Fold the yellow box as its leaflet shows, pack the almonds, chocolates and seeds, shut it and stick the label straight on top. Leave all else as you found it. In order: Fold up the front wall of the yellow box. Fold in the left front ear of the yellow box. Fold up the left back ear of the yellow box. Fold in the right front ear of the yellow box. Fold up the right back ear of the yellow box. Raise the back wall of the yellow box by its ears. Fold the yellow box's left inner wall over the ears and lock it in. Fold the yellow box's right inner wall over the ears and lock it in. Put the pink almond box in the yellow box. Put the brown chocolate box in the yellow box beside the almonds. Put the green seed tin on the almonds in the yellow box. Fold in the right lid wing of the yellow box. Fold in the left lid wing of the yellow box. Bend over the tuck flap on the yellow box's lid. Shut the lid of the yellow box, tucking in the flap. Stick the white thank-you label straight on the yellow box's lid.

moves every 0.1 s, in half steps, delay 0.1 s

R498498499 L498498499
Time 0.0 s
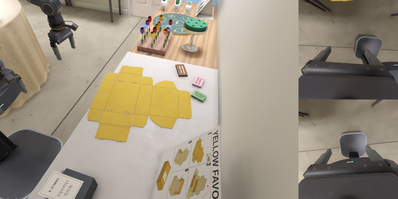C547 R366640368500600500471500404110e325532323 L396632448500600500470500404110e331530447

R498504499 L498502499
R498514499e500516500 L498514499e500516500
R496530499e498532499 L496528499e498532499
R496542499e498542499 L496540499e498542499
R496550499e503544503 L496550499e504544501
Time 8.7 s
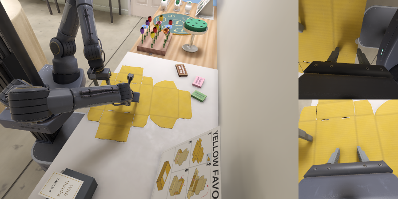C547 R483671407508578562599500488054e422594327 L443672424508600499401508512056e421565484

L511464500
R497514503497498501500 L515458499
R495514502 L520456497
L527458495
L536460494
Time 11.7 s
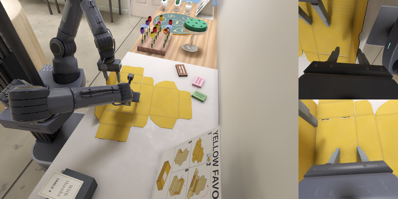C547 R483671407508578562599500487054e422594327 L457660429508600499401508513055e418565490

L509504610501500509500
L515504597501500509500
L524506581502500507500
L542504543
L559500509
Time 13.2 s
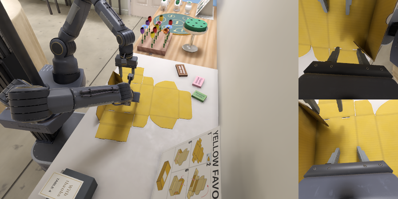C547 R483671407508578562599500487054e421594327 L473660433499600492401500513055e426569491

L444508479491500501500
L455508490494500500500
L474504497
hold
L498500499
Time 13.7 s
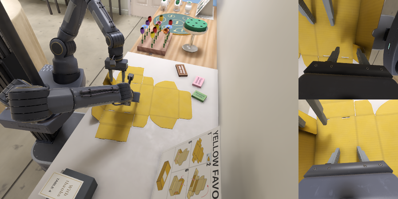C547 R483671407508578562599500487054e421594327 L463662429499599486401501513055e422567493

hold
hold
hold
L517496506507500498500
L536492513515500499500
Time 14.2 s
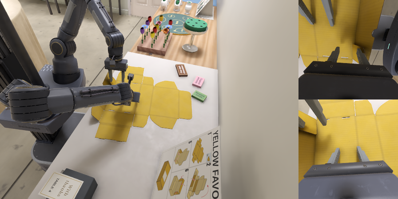C547 R483671407508578562599500487054e422594327 L464661429499599488401501513055e423568492

L550492520520500499500
L559492532518500498500e530516488
L552494545511500498500e519514505
L539500557
L525502567
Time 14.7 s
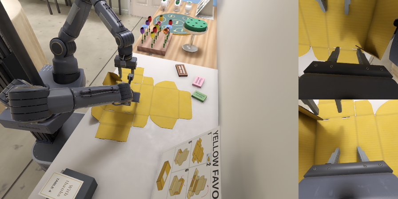C547 R483671407508578562599500487054e421594327 L476660437499600500401499513055e428570490

L512504566501494498500
L515504552501472498500
L526502535500448500500
L537504520499432502500
L542506513499424502500
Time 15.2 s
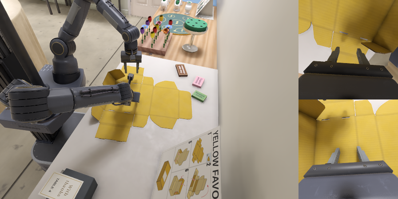C547 R483671407508578562599500487054e421594327 L482661450500600500401500487055e426570495

L544510508497424501500
L545512504497422501500
L544514501495422502500
L546516502495422502500
L549518501494422504500
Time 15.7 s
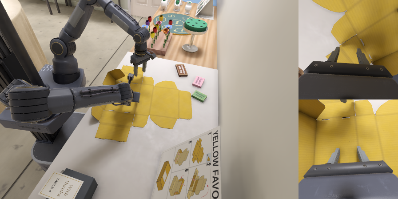C547 R483671407508578562599500487054e421594327 L494664452498600496434496425055e432574490

L548516498494426504500
L540512500497434503500
L530510500497450501500
L515506501498472499500
L504502501498490499500
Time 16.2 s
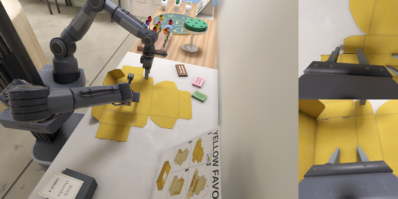C547 R483671407508578562599500487054e421594327 L505668451499600492487492401055e439579485

hold
hold
L499510497
L498520493
L496522488
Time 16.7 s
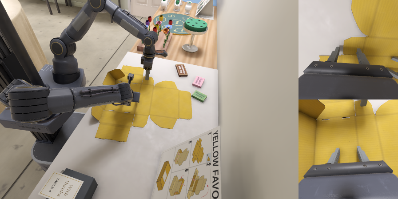C547 R483671407508578562599500487054e421594327 L505670451499600491487491401055e440579485

L495516483
L497508486
L499502491
hold
L498498495
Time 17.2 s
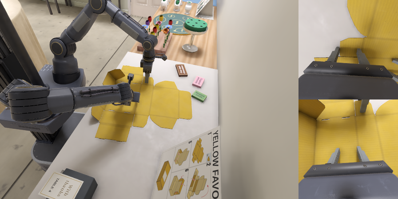C547 R483671407508578562599500487054e421594327 L505672448499600492487492401056e441580483

L498488495
L498476495
L497466490
L497460484
L496458477
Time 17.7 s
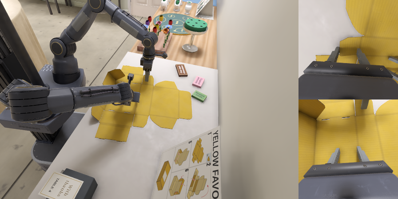C547 R483671407508578562599500487054e421594327 L505666447499600492487492401056e439579483

L495458468
L494460459
L491466448
L491484437
L489504430
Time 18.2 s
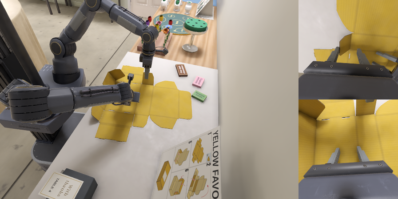C547 R483671407508578561599500487054e421594327 L504657439499600493488493401057e438577479

L490522424491502501500
L490540424486502503500
L490562435481502506500
L494576453477502504500
L497574484482500502500
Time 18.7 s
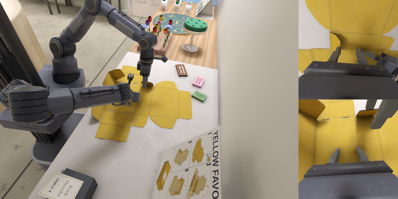C547 R483671407508578562599500487054e422595327 L501659419498599485487485402054e440579471

L497542484483500500500
L495518490489500500500
hold
hold
hold
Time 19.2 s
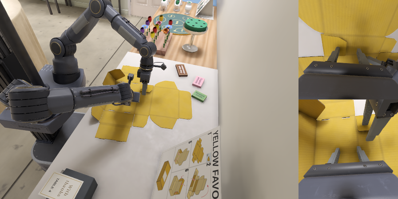C547 R483671407508578562599500487054e421594327 L501669418497597476488476404055e443582474

hold
R495504502 L500484511507500498500
R494492500497500501500 L502468524513500498500
R491474490491500501500 L504460542520500497500
R485454477485500501500 L504462559525500496500
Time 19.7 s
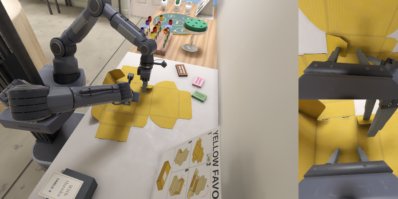C547 R483670406508579561599500487055e421594327 L501664421498598483487482402055e442581473

R473440456469500504500 L496474569525500496500
R460436436455500507500 L484492573520500499500e482482521
R447438429453500506500 L463504559511500498500
R437446428456500505500 L445510539507500498500
R423464431462500505500 L435514515
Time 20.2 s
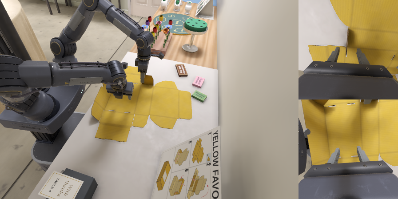C547 R473655392505595532599500487055e408577334 L497661437500600499487499401055e436575476

R412478438468500505500 L438520494
R404488441473500505500 L453528472
R405494444473500505500 L465532455
R421506454477500504500 L477534459
R438520465484500503500 L484532473
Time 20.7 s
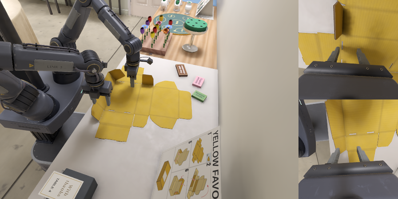C547 R450650376501600505599500487055e387564339 L484668432500600500487501401055e431571476

R468538484 L493528489
R487552495 L498524495
R497552501 L500518500
R500542500
R499522502 L499514502
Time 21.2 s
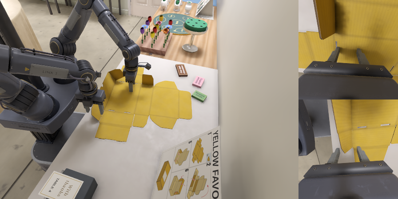C547 R444661373500600501599500487055e384564339 L483672429500600500487500401055e433572473

R499506502
hold
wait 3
R501498498
hold
hold
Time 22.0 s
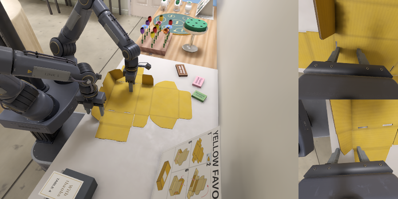C547 R444663373500600501599500487055e386565339 L483672429500600500487500401055e433572473

hold
R515504499497500501500
R533506497
R548498496500498500500
R558486500
R559476509
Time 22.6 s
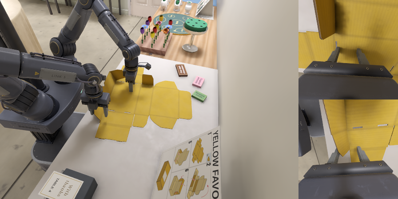C547 R450663372499600500599501487055e392567338 L483672429500600500487500401055e433572473

R554474520e543518499
R548474537
R539478551
R522484561503500499500
R509492567509500499500
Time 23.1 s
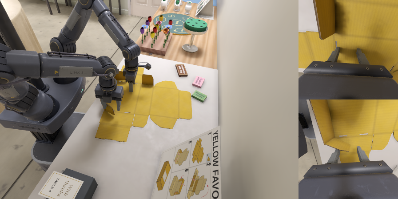C547 R464657379500600500599500488055e403571339 L483672429500600500487500401055e433572473

R492500567511500498500
R478508565513500498500
R467518556513502498500
R459526547511502498500
R460526532507500498500
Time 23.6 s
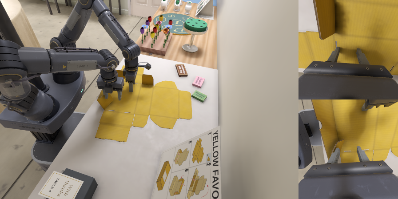C547 R461659395501600509599500487055e407571342 L483672429500600500487500401055e433572473

R467524520504500499500
R481514510504500499500
R492506504
hold
R498500499
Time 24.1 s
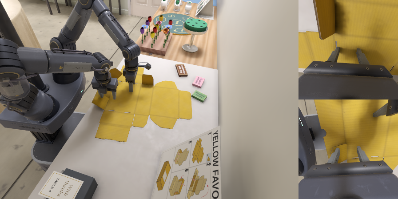C547 R455663400502599514599500487055e406570342 L483672429500600500487500401055e433572473

R501498498498500499500
R512490490491500501500
R526480482484500503500
R537472469482500502500
R541470458482500502500
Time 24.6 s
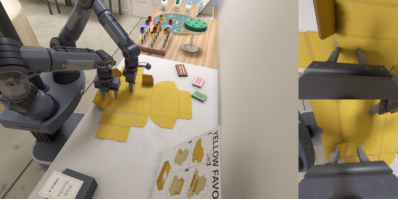C547 R459661398500600506599500488055e407571343 L483672429500600500487500401055e433572473

R534476447
R522486440496500501500
R505496429
R495504432498504499500
R514514445500528500500
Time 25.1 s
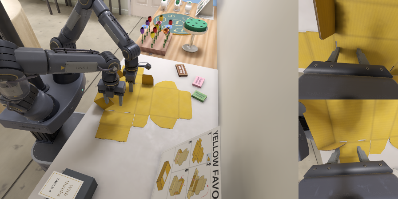C547 R465657382499600500599500487055e406571341 L483672429500600500487500401055e433572473

R539518457500552500500e520516492
R557520468500570500500e537522499
R558520475500576500500
R556520480502578501500
R550518484504578501500
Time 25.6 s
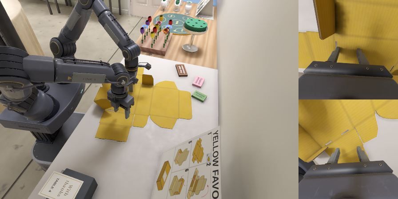C547 R476662372499600501578501437055e410574340 L483672429500600500487500401055e433572473

R547514487504578501500
R547516489506578502500
R545516489506576502500
R545516489506576502500
R538512490504564501500
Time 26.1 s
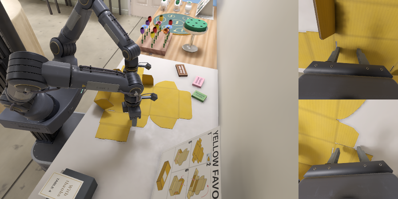C547 R489666368499600506518507402055e419579343 L483672429500600500487500401055e433572473

R530510494504550501500
R516506497503528499500
R504502499501510498500
R498498499
hold
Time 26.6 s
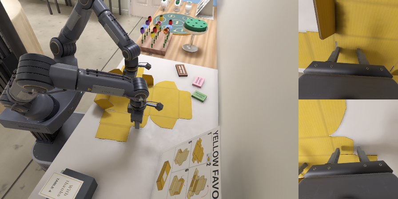C547 R495668367501600509487509401055e423582345 L483672429500600500487500401055e433572473

R497500501
R499510504
R500520506
R500522513
R498516516
R500506513
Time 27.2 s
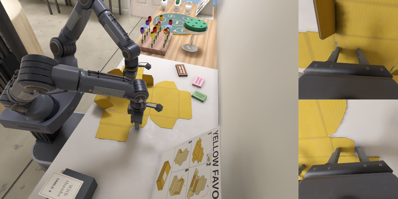C547 R494672368501600509487509401055e424583345 L483672429500600500487500401055e433572473

R500506513
R500504513
R500500513
R498490510
R499478508
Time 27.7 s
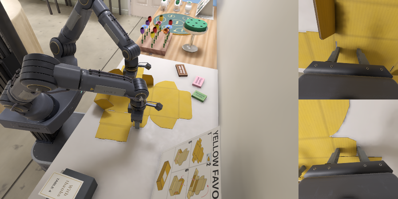C547 R495672369501600508487508401056e425583346 L483672429500600500487500401055e433572473

R500466513e492494497
R500460517e493494502
R501458526e495492507
R502458535
R504460546
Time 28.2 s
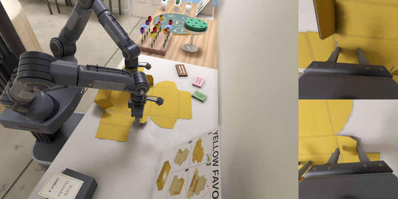C547 R495664371501600508487508401056e423581347 L483672429500600500487500401055e433573473

R505468555
R508486567503498499500
R507506573
R509524580509498499500
R509542580517498500500
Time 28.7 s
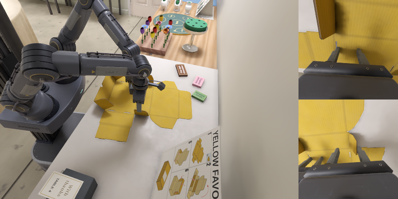C547 R496655383502600506486506401056e424579354 L483672429500600500487500401055e433572473

R508566567522498499500
R504578546522498499500
R502576518519500501500
R502544518518498496500
R500520511
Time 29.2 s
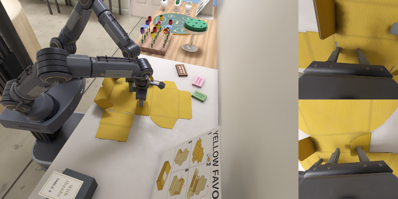C547 R498666399502598520487520403055e430585356 L483672429500600500487500401055e433573473

hold
hold
R498486495496500501500
R495472483489500502500
R494460464480500503500
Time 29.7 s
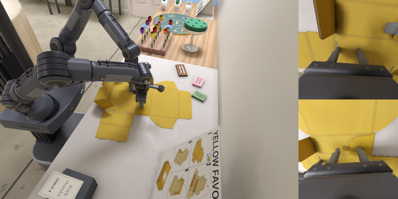C547 R499668399503597522488522403055e430585355 L483672429500600500487500401055e433572473

R494462451477500504500
R496476447481498512500
R499494451485498522500
R504506455493498531500
R506510462496500535500
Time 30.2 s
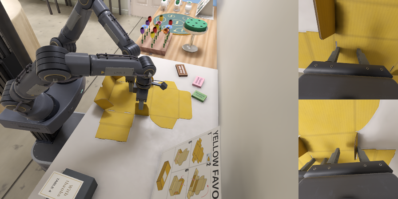C547 R498661388493600506488505401055e430584358 L483672429500600500487500401055e433572473

R505512468499500532500
R504508478499500525500
R501504485499500515500
hold
hold
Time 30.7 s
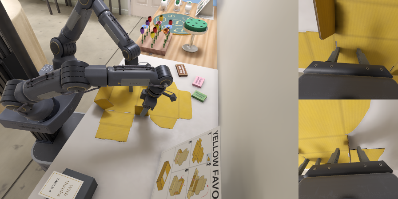C547 R499663380469595504487500401055e441598362 L483672429500600500487500401055e433572473

hold
R500500500500500500460
R500500500500500500460
R499500502500500500460
hold
R497498501500500500460
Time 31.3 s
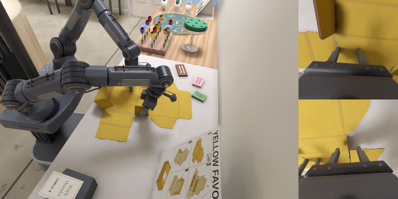C547 R499663380469595504488500401043e441598362 L483672429500600500487500401055e433572473

R498498499500500500465
hold
hold
hold
hold
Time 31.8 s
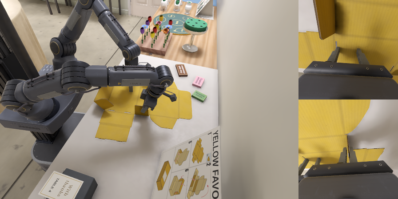C547 R499663380469595504488500401003e441598362 L483672429500600500487500401055e433572473

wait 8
L499506502500500500485
R498500499499500497500 L499494502
R496496501498500489500 L499480504
R491492501497500478500 L498468506
R487490502495500468500e448434468 L499464521
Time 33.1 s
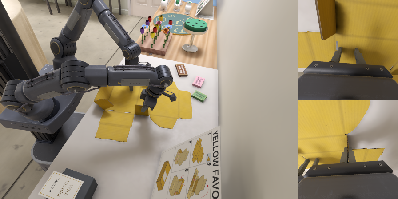C547 R499663380471596504487500401002e440596361 L483671430500600500487500401040e432572474

R482488502494500464500 L500468534
R482488502495498460500 L501472543
R482490502495498460500 L503474539501500503500
R482490504494498459500 L511478529502500507500
R482492504494498459500 L519486513502500511500
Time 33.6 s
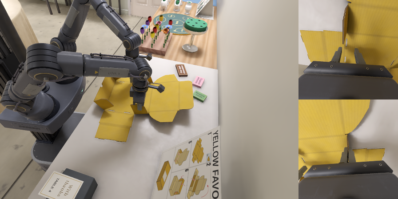C547 R495660380503600500487500401002e423578354 L484663438499600500487500401040e428569480

R482494502494500457500 L526492503503500516500
R480494501495500460500 L529494498502500518500
R482496502495500466500 L529496496502500518500
R486498503497498473500 L529496498502500518500
R492498504497498484500 L524496498503500516500
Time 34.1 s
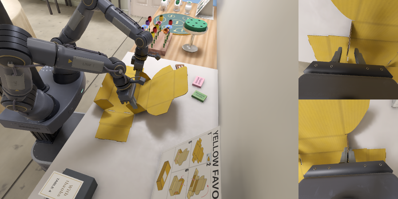C547 R490658381539592495487500401002e405566354 L491660439484599502487500401040e438577475

L518496496502500513500
L510498497
L502498501
hold
hold
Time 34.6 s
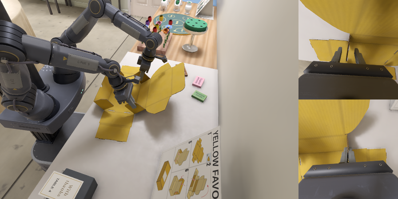C547 R490658381543590494488500401002e405565354 L495660439476597503487500401040e442581473

L498500499500500500460
hold
L497498501500498500500
L497498501
hold
hold
